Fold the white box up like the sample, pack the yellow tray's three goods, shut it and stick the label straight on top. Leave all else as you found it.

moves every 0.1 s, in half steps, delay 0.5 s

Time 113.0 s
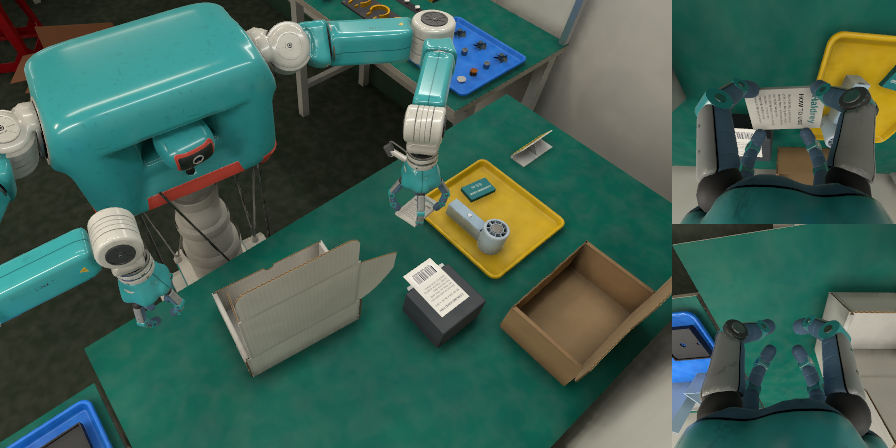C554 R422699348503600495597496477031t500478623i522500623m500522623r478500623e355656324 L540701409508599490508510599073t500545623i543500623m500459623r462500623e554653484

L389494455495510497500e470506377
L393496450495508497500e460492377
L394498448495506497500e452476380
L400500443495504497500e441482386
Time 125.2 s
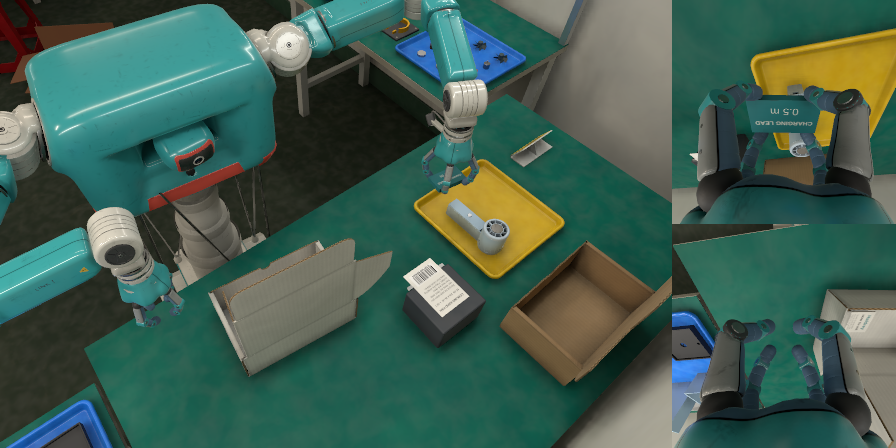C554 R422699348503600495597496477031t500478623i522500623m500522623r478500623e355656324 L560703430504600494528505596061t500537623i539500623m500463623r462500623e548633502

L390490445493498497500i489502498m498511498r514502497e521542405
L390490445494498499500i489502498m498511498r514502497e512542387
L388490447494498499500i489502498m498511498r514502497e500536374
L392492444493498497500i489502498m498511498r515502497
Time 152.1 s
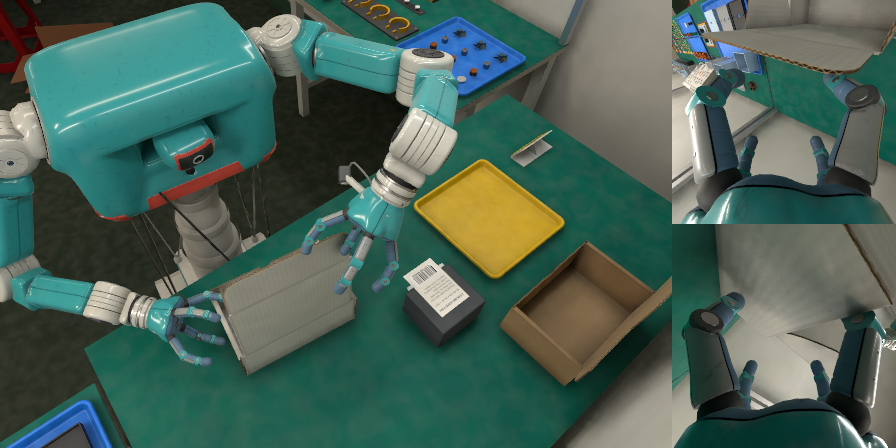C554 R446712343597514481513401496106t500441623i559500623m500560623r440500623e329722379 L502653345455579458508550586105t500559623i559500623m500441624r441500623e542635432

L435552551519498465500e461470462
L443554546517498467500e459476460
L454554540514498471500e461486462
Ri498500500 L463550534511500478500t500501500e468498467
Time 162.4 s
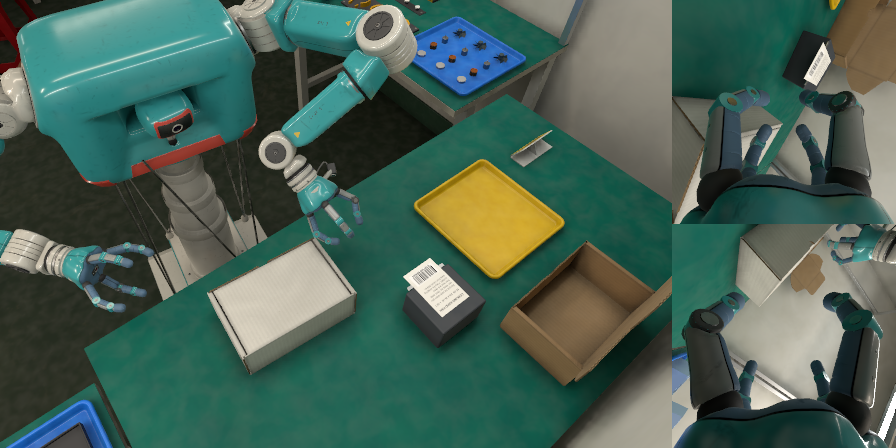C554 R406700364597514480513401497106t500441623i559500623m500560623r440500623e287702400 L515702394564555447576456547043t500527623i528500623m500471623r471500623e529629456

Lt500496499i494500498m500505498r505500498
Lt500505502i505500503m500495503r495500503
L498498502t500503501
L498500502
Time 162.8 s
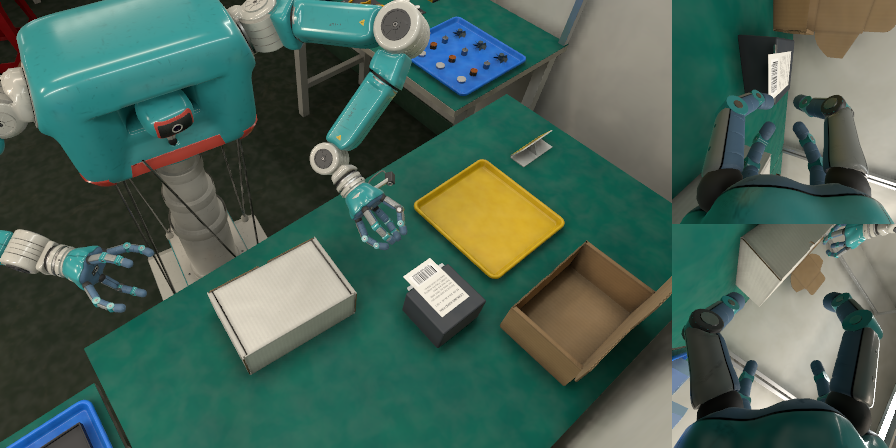C554 R406700364597514480514401497106t500441623i559500623m500560623r440500623e287703400 L535704392560530426569434529030t500522623i522500623m500478622r478500622e536635469

L502504498496500499500t500501501
L507512491491500493500i499500500m500501500r501500500
L512526484484500488500t500499500i501500500m500500501r501500500
L517538477477500483500i499500500m500501500
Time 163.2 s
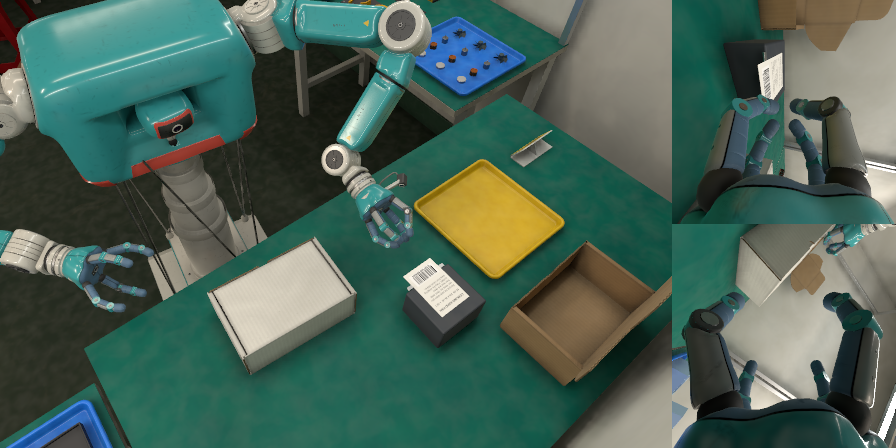C554 R406700364597514480513401497106t500441623i559500623m500560623r440500623e288703400 L537704391558527423568432527025t500520622i518500622m500482622r481500622e537636469

L518542473475500482500t500499500i501500500
L518538473477500483500i499500500
L518524475486500490500t500496499i494500498m500507498r506500498
L517510477493500495500t500497500i497500500m500503500r503500500
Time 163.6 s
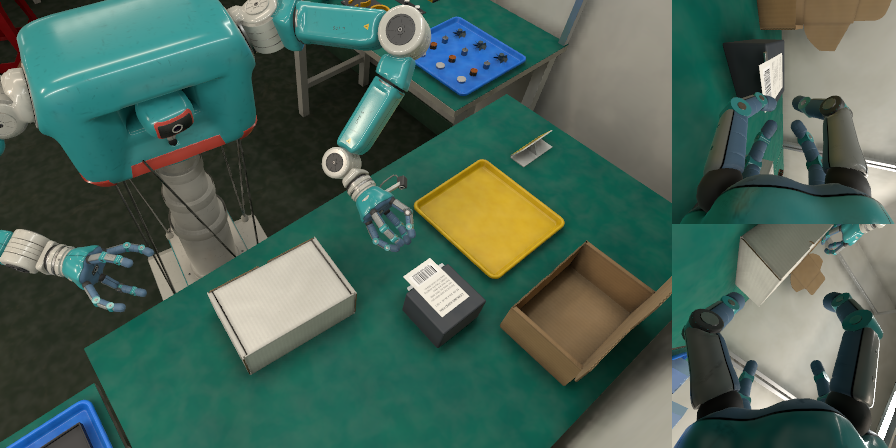C554 R406700364597514480513401497106t500441623i559500623m500560623r440500623e288703400 L538706390559522422566431531029t500521623i520500623m500480623r479500623e536641467

L512502484t500496500i496500500m500504500r504500500
L507502493t500499500i501500500m500499500r499500500
L504500497t500496498i493500497m500507497r506500497e497494494
Lt500498500i498500500m500502500r502500500
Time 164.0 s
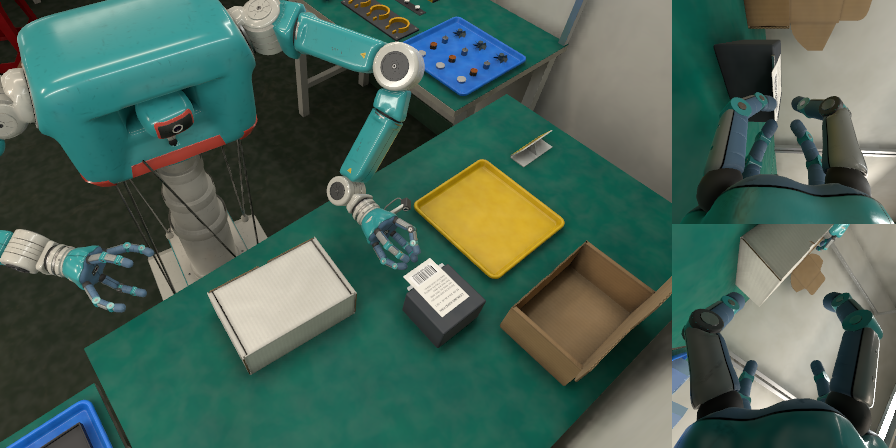C554 R406700364597514480513401497106t500441623i559500623m500560623r440500623e288703400 L542715384561502420557429542027t500520623i520500623m500480623r480500623e534655460

Lt500497499i495500498m500505498r505500498
Lt500500501i501500502m500500502r499500502
Lt500497501i498500502m500502502r502500502
L500498500
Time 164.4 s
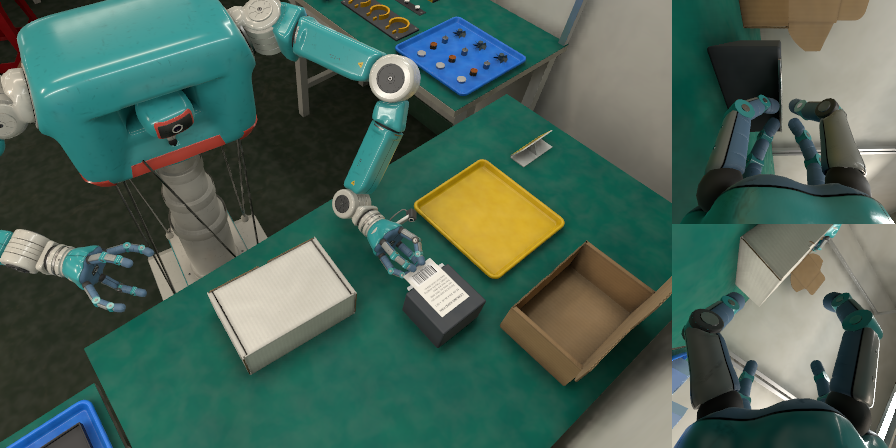C554 R406700364597514480513401497106t500441623i559500623m500560623r440500623e288703400 L545716381561499421556429543019t500516623i516500622m500484623r484500622e533656458

Li498500500m500501500r502500500
Lt500495498i492500496m500508496r508500496
Lt500499500i498500499m500502499r501500499
Lt500497498i494500497m500506497r506500497
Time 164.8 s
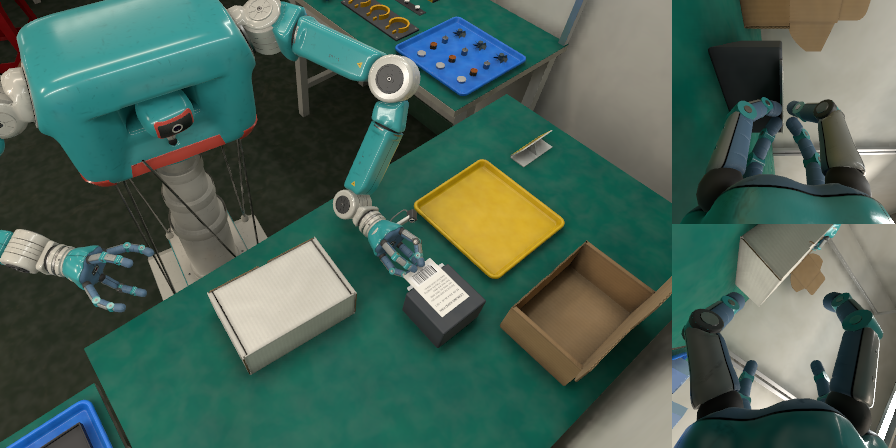C554 R406700364597514480513401497106t500441623i559500623m500560623r440500623e287703400 L545716381561500420556429543013t500514623i513500623m500487623r486500623e533656458

Lt500493496i489500494m500512494r511500494
Lt500488493i483500489m500518489r517500489
Lt500490494
Lr515500491
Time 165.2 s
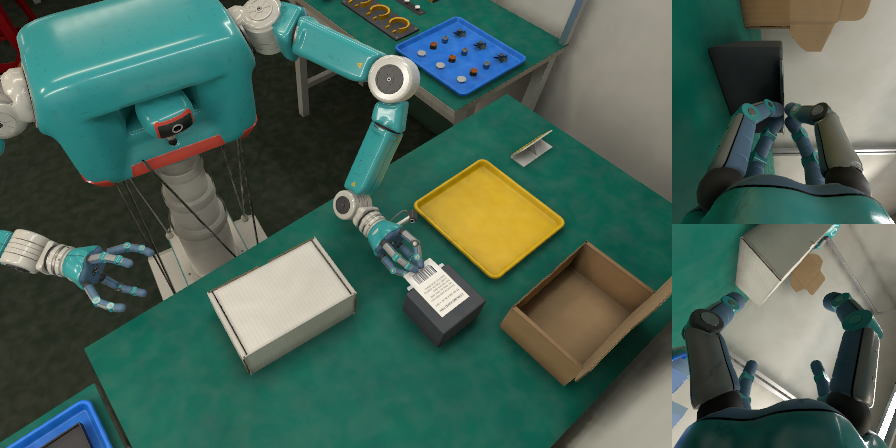C554 R406700364597514480513401497106t500441623i559500623m500560623r440500623e287703400 L545716380561500420556429543005t500509622i509500622m500491622r491500622e532656458

L498498502
Lt500495497i491500495m500510494r509500495
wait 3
L498494502505500503500i490500494
L498490502507500505500
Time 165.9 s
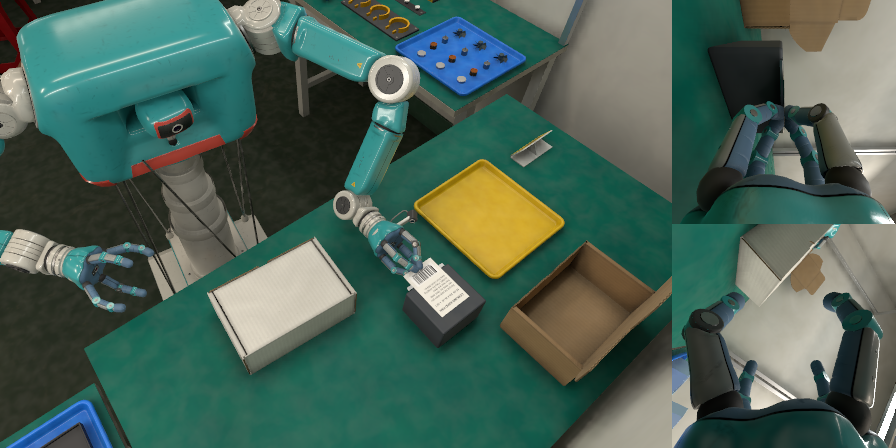C554 R406700364597514480513401497106t500441623i559500623m500560623r440500623e287703400 L545716380561500421556429543000t500507621i507500621m500494621r493500621e532656458

L499480504511500508500
L497474507514500512500i489500494m500512493r510500494
L493468509514500510500t500493496i487500492m500513491r512500493
L490464514509500507500i489500493m500511493r510500494
L483464523507500503500t500495497i490500494m500510494r509500495
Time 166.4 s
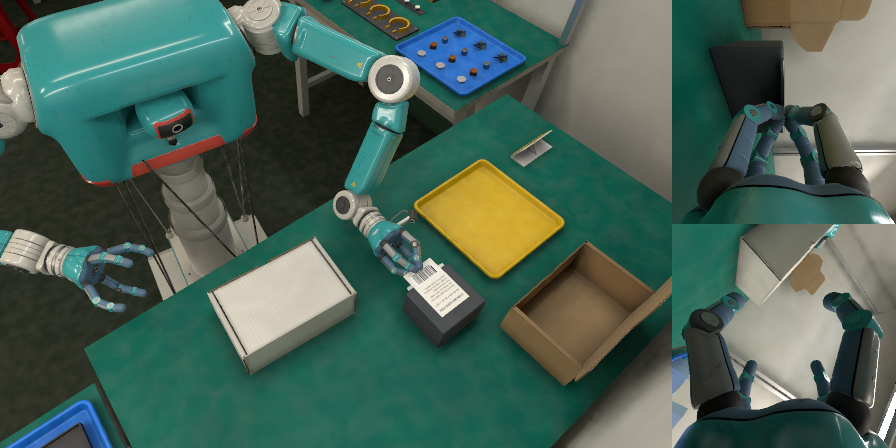C554 R406700364597514480513401497106t500441623i559500623m500560623r440500623e287703400 L545716380561502420557429542001t500508621i507500621m500493621r493500621e533654459

L477466532502500502500
L469468546498500498500e507478519
L464472550
L468480542498500498500
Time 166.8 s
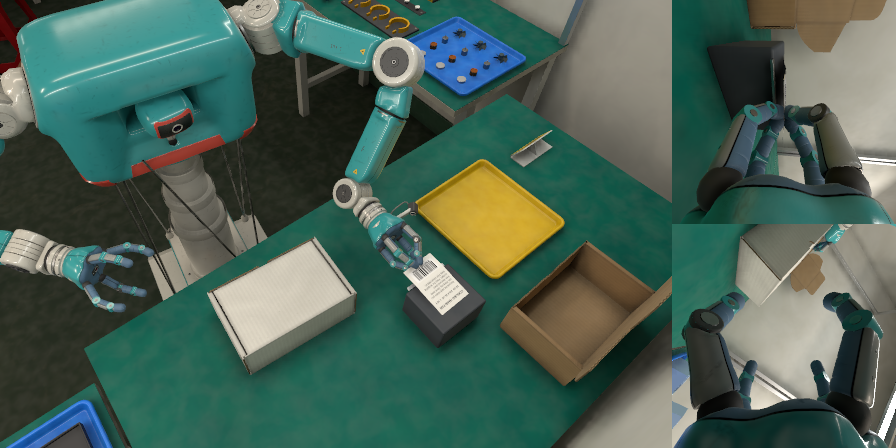C554 R406700364597514480513401497106t500441623i559500623m500560623r440500623e287703400 L544711382560514421562430535000t500507621i507500621m500494621r493500621e535646463

L480486527
L490492514498500498500
hold
hold
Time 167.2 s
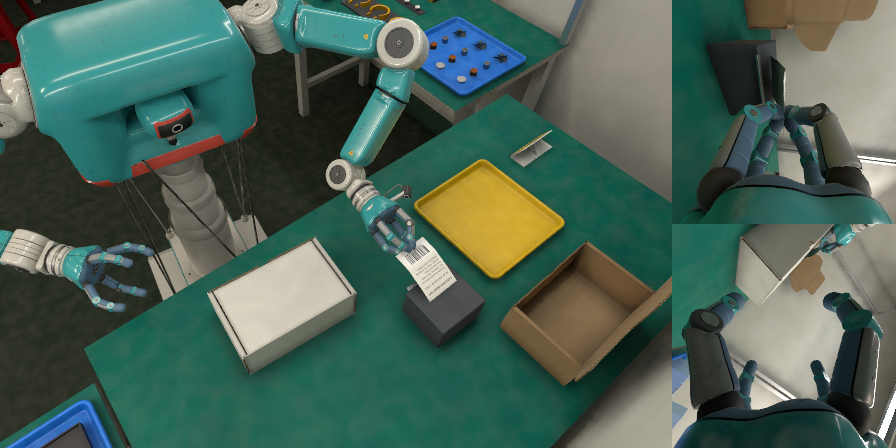C554 R406700364597514480513401497106t500441623i559500623m500560623r440500623e287702400 L538704389560515421563430534000t500507621i507500621m500494621r493500621e537641467

hold
R508496497503498504500t500502500i497500500m500496500r504500500 L485494494
R517494491506498509500t500510501i486500501m500485501r515500501 L466490489
R530492483509496517500t500505500i496500500m500495500r505500500 L438482478500502500500e483502456
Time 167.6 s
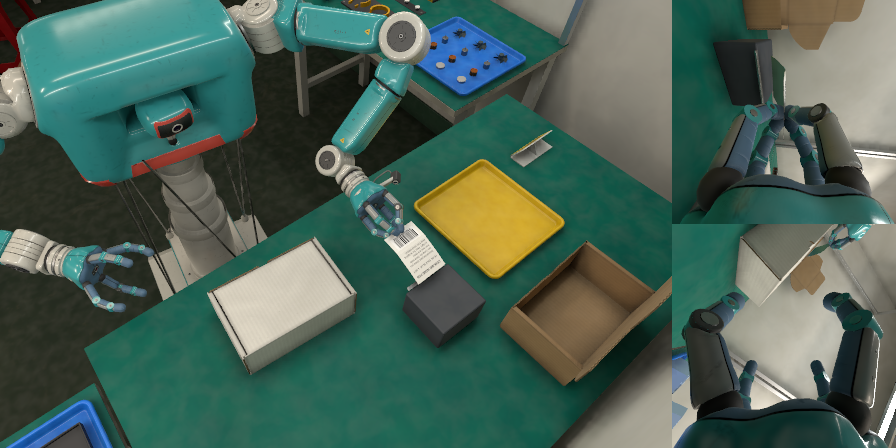C554 R406700364597514480513401497106t500441623i559500623m500560623r440500623e287702400 L534702394560513421562430535000t500507621i507500621m500494621r493500621e537641469

R539490478512492524500t500506500i494500500m500495500r504500500 L416476469500504500500e472500438
R547490474517490528500t500506499i497500499m500496499r504500499 L399478464500504500500e464508427
R550490474517492530500t500507500i493500500m500492500r509500500 L391482465500504500500e457518424
R550488474515492530500t500508500i495500500m500495500r505500500 L387486467500504500500e447522419
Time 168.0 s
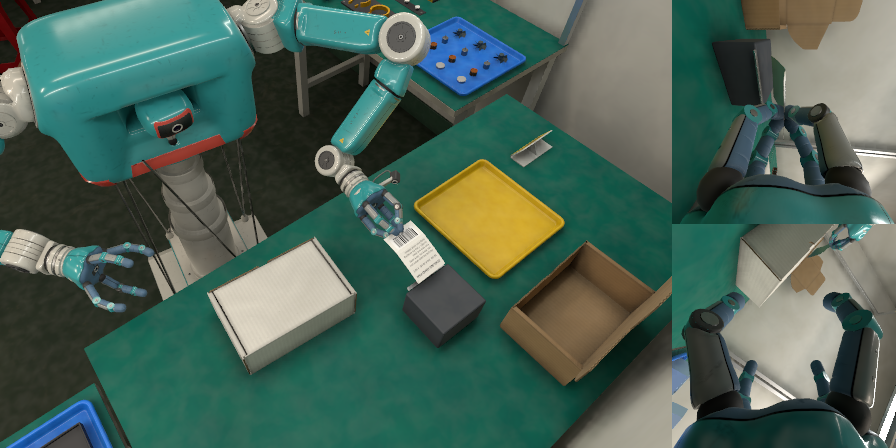C554 R407700364597516481515401496102t500442623i557500623m500558623r442500623e290703398 L532702394560513421562430535000t500507621i507500621m500494621r493500621e536641467

R550488474515492528500t500507500i492500500m500492500r508500500 L386490470500504500500e439528421
R548488474517492528500t500506500i490500500m500495500r505500500 L386494470500504500500e431532424
R550488474517492530500t500507500m500492500r508500500 L388496469500504500500e426532429
R550488474515490530500i494500500m500494500r506500500 L392494471500504500500e425526437
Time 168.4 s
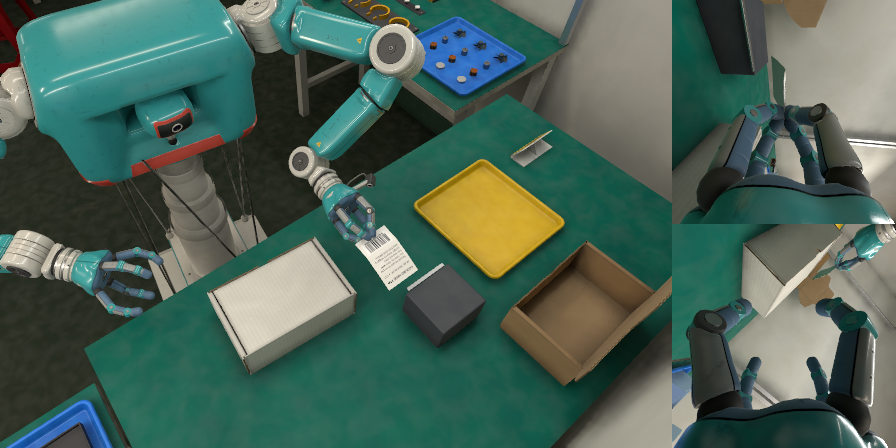C554 R416699359593534488533406488084t500451623i549500623m500549623r451500623e302701382 L514698387558513420563430534000t500507621i507500621m500494621r493500621e529643452

R550488472515490530500t500508498i489500498m500488498r512500498 L401494473500504500500e427522447
R550488472515492530500t500503500i496500500m500497500r503500500 L426494481r510499494
R550490474515492528500t500508500i492500500m500492500r509500500 L454496489
R550490474515492528500t500511501i490500501m500490501r511500501 L479498495
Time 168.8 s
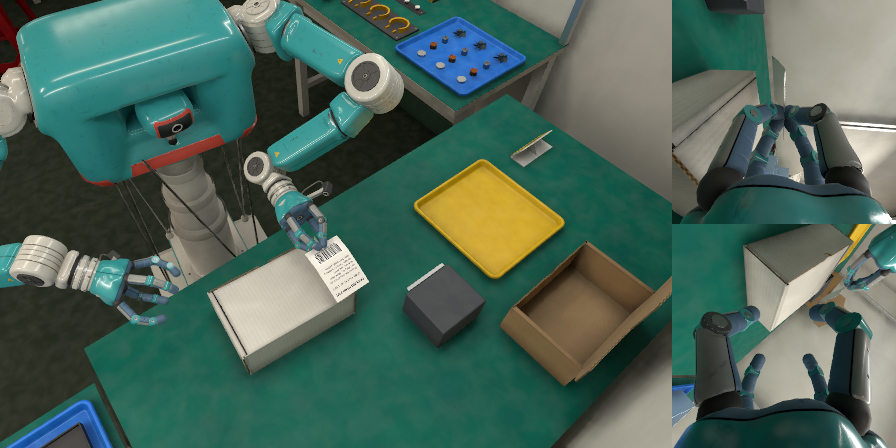C554 R426698353584554499553418480068t500460623i540500624m500541623r459500623e318692366 L489696379556513418564430532000t500507621i507500621m500494621r493500621e515649435

R550490474515492530500t500512500i488500500m500489500r512500500 L492498499
R550490474515492528500t500508500i492500500m500489500r511500500
R545490477514494526500t500507497i489500496m500490496r510500496
R533492480509496521500t500503500i496500500m500497500r503500500
